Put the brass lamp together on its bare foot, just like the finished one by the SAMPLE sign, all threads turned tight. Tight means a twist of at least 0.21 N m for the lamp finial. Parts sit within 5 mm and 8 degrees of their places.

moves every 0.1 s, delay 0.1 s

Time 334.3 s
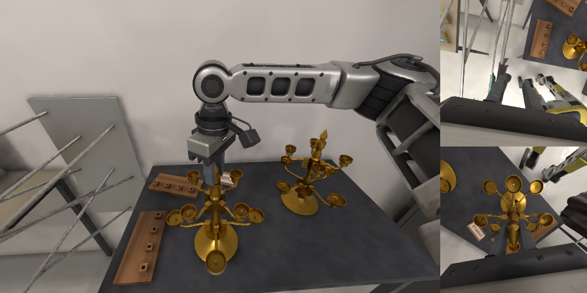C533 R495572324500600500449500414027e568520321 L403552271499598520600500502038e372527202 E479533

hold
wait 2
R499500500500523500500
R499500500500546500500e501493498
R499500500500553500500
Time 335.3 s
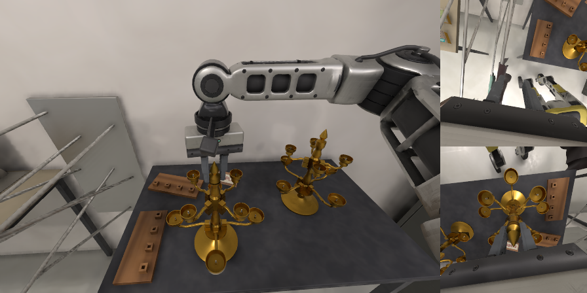C533 R495572324500600499400500501027e568516320 L403552271499598520600500502038e372527202 E479533

R499500500500554500500e499492498
R499500500500554500500
R500500500500554500500e499491497
R500500500499555500500
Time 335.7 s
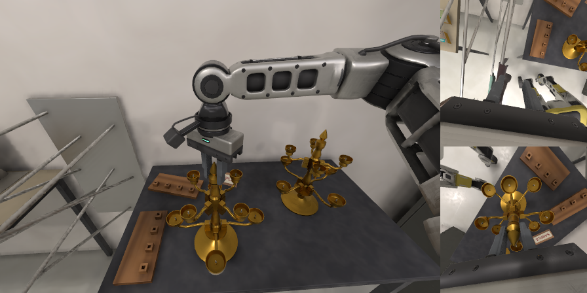C533 R495572324500600500426500567027e567514319 L403552271499598520600500502038e372527202 E479533

R500500500499555500500
R500500500499554500500e498491497
R500500500499554499500
R500500500499554499500
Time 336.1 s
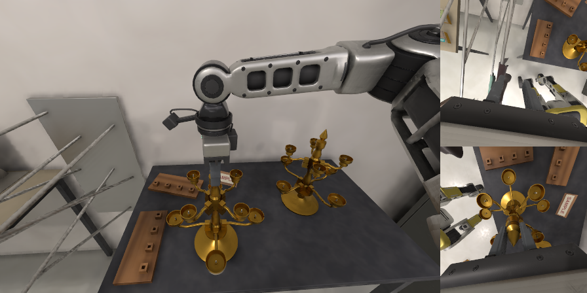C533 R495572324499600500498500600027e567510318 L403552271499598520600500502038e372527202 E479533

R500500500499554500500e498491496
R499500500500554500500
R499500500500555500500
R500500500500555500500e498489495
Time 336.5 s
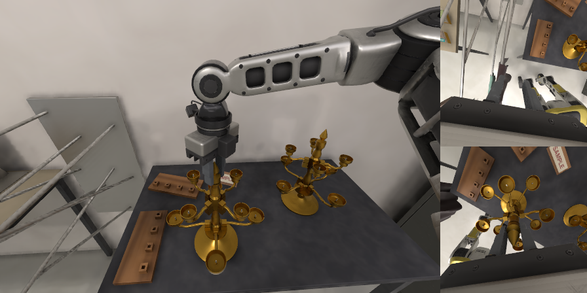C533 R495572324500600500579500562027e566505316 L403552271499598520600500502038e372527202 E479533

R500500500500554500500
R500500500500554500500e497489495
R499500500499554500500
R499500500499554500500e496488494
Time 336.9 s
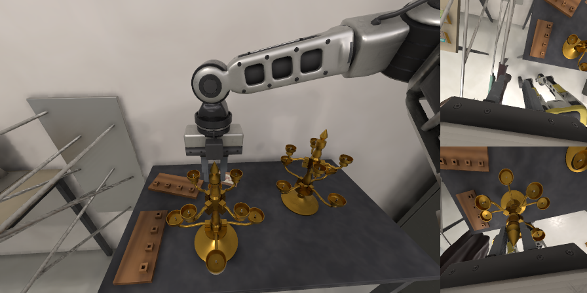C533 R495572324500600500600500494027e565501314 L403551271499598520600500502038e372527202 E479533

R499500500500554500500
R500500500500554500500
R500500500500550500500e495487493
R500500500500531500500
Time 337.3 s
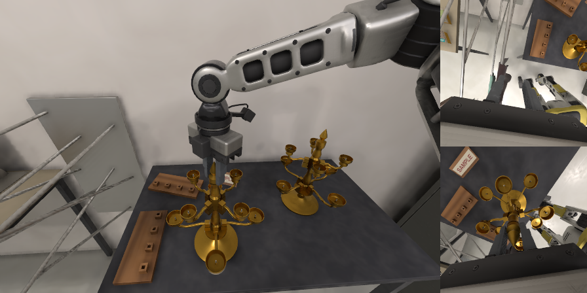C533 R495572324499600499556500417027e563495311 L403552271499598520600500502038e372527202 E479533

R499500500500511500500
hold
hold
R500500500500500500512
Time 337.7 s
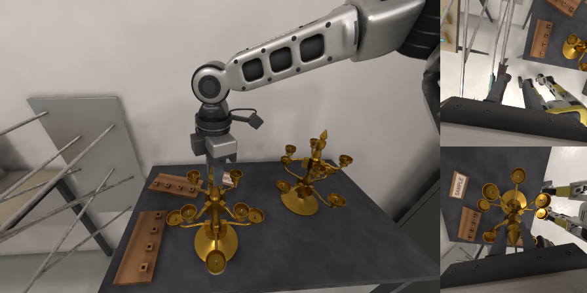C533 R495572324499600500540500408027e562494310 L403552271499598520600500502038e372527202 E479533

hold
R500500500
hold
hold
R500500500500477499500
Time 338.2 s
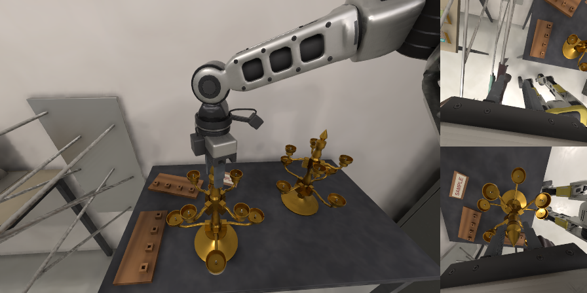C533 R495572324499600500540500408039e563494310 L403552271499598520600500502038e372527202 E479533

R500500500500453499500
R501500500500445500500e504512506
R501500500500445500500
R500500500500444500500
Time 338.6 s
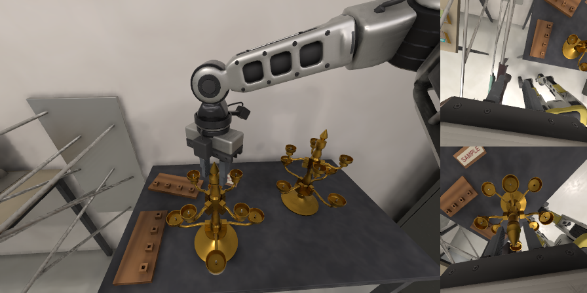C533 R495572324500600500588500452039e564498312 L403552271499598520600500502038e372527201 E479533

R500500500500444500500e503511506
R500500500500445500500
R500500500500445500500
R500501500500444500500e502510504
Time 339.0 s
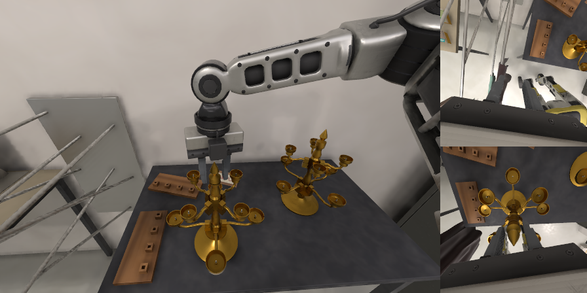C533 R495572324500600500590500543039e566505316 L403552271499598520600500502038e372527202 E479533

R500501500500444500500
R500500500500445500500
R500500500500445500500e501508503
R500500500500444500500
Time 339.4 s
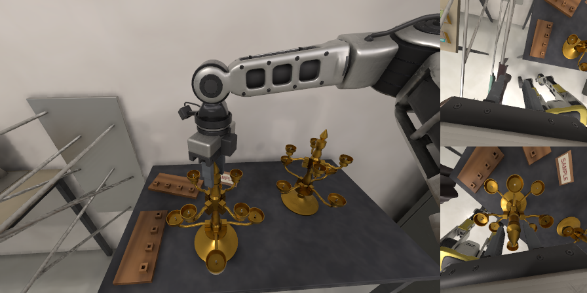C533 R495572324500600500528500596039e567509317 L403551271499598520600500502038e372527202 E479533

R500500500500444500500
R500500500500445500500e500507503
R500500500500445500500
R500500500500444500500
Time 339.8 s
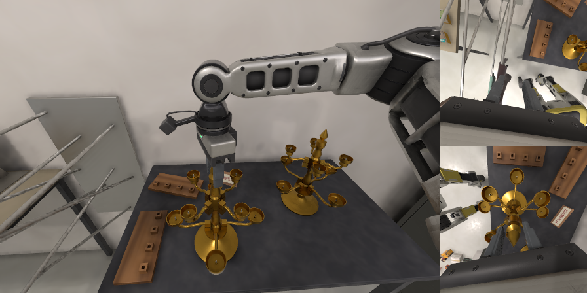C533 R495572324500600500456500590039e567512318 L403551271499598520600500502038e372527202 E479533

R500500500500448500500e500506502
R500500500500468500500
R500500500500489500461
hold
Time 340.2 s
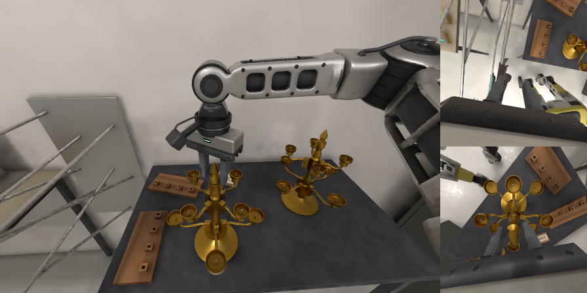C533 R495572324500600500413500549039e567514319 L403552271499598520600500502038e372527202 E479533

hold
hold
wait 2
R500500500500521500500
R500500500500542500500
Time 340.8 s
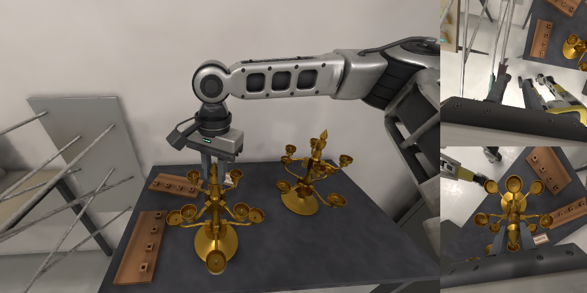C533 R495572324500600500413500549026e567514319 L403552271499598520600500502038e372527202 E479533

R500500500500550500500e499491497
R500500500500550500500
R500500500500550499500
R500500500500550499500e498491497
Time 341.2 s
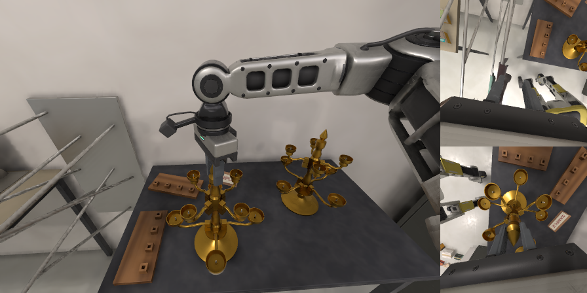C533 R495572324500600500464500593026e567512318 L403552271499598520600500502038e372527202 E479533

R500500500500551500500
R500500500500551500500
R500500500500550500500e498491497
R500500500500550500500
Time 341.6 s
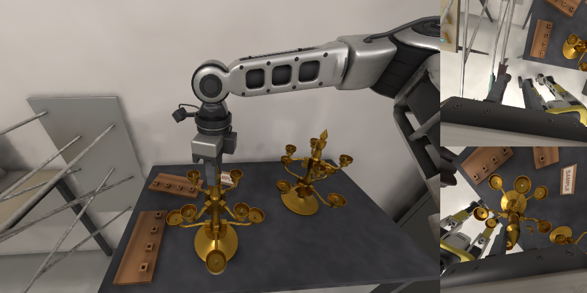C533 R495572324500600500539500592026e567508317 L403552271499598520600500502038e372527202 E479533

R500500500500550500500
R500500500500550500500e497490495
R500500500500551499500
R500500500500551499500
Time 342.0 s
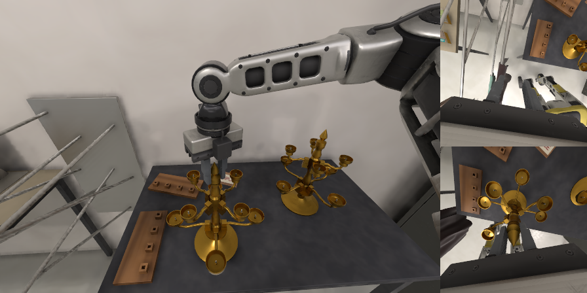C533 R495572324500600500591500540026e566504315 L403552271499598520600500502038e372527202 E479533

R500500500500550499500e496489495
R500500500500550499500
R500500500500550499500
R500500500500550499500e494487494
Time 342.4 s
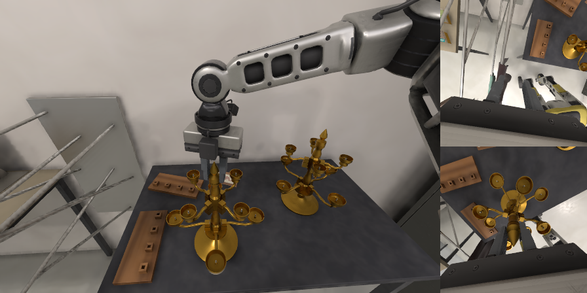C533 R495572324500600500594500466026e565500313 L403551271499598520600500502038e372527202 E479533

R500500500500550499500
R500500500500547499500
R500500500500530499500
hold
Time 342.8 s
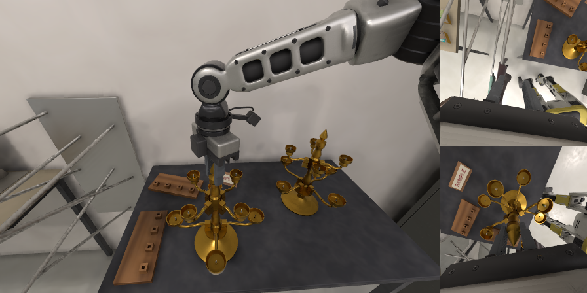C533 R495572324500600500546500411026e563495311 L403552271499598520600500502038e372527202 E479533

hold
hold
R500500500500500500513
hold
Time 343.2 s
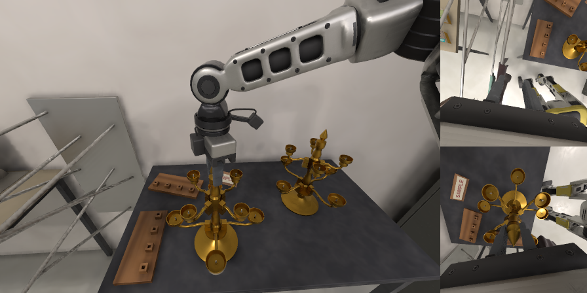C533 R495572324500600500538500407026e562495311 L403552271499598520600500502038e372527202 E479533

hold
hold
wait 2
R500501500499477500500e501504502
R500501499499453500500
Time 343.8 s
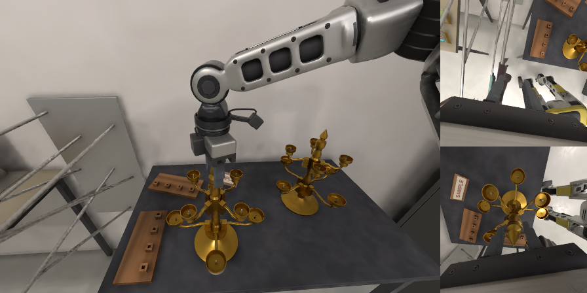C533 R495572324500600500542500409039e563495311 L403552271499598520600500502038e372527202 E479533

R499500500500445501500
R500500500500445501500e505512507
R500500500500445500500
R500500500500444500500
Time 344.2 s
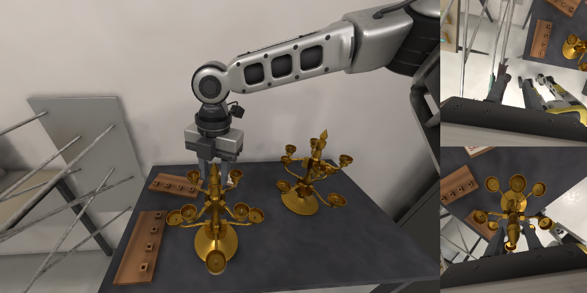C533 R495573324500600500598500479039e565501314 L403552271499598520600500502038e372527202 E479533

R500501500500445500500e503510504
R500500500500445500500
R500500500500444500500
R500500500500445500500e502509504
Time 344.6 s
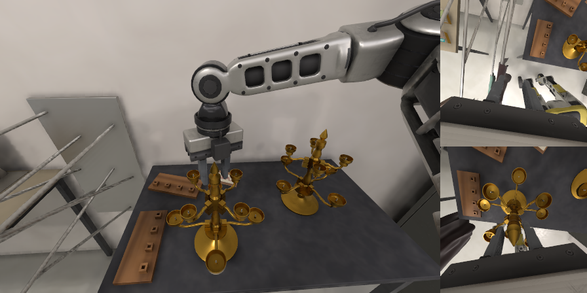C533 R495572324500600500587500550039e566504316 L403552271499598520600500502038e372527202 E479533

R500500500500445500500
R500500500500445500500
R500501500500445500500e501508503
R500500500500444500500
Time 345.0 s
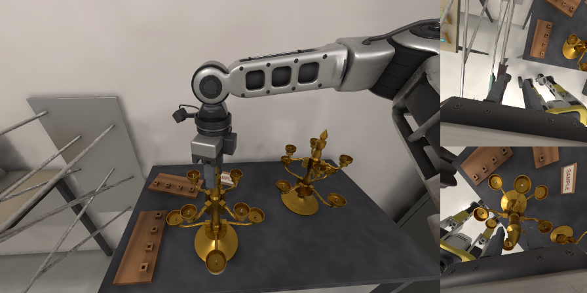C533 R495573324500600500511500599039e567510318 L403552271499598520600500502038e372527202 E479533

R500499500500444500500
R500500500500445500500e502506502
R500501500500445501500
R500500500500449500500
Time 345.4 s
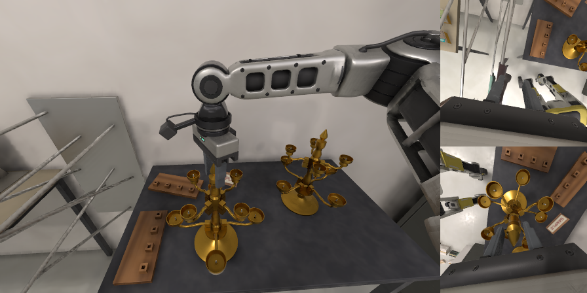C533 R495572324500600500441500581039e567513319 L403552271499598520600500502038e372527202 E479533

R500500500500468500500
R499500500500488500460
hold
R500500500
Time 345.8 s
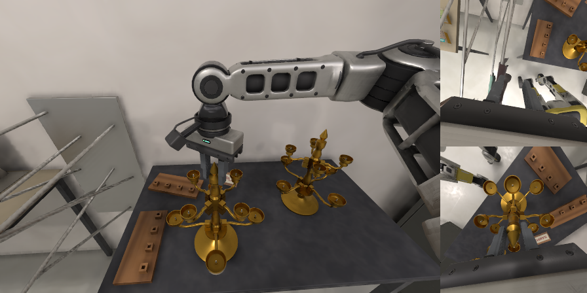C533 R495572324500600500414500552027e567515320 L403552271499598520600500502038e372527202 E479533

hold
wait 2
R500500500500522500500e500494498
R500500500500542500500
R500500500500549500500
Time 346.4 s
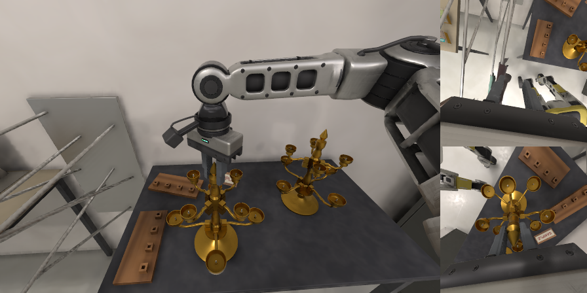C533 R495572324500600499435500576027e567513319 L403552271499598520600500502038e372527202 E479533

R500500500500550500500e500491497
R500500500500550500500
R500500500500550500500
R500500500500550499500e498492497
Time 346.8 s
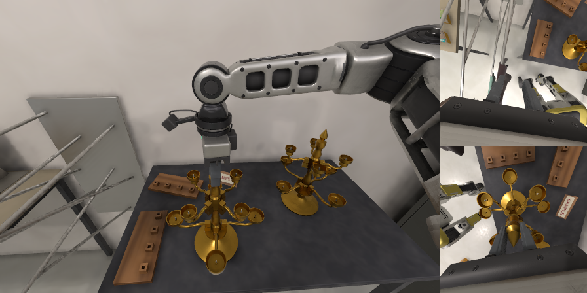C533 R495573324500600500504500600027e567511318 L403552271499598520600500502038e372527202 E479533

R500500500500550499500
R500500500500549500500
R500500499500549500500e499490496
R500500499500550500500
